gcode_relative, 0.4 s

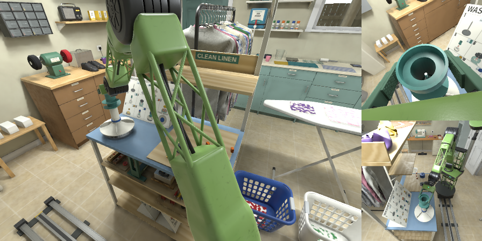R 999 306 297, 86 28 -42, 31 -95 0, 89. Base. Head -17 33. Camera 25 169 667, 80 -25 -55, -29 -96 0

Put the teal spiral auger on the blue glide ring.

G91 G1 X0.2 Y-0.2 Z-60.0 A0.0 B0.0 C0.0 S79.2
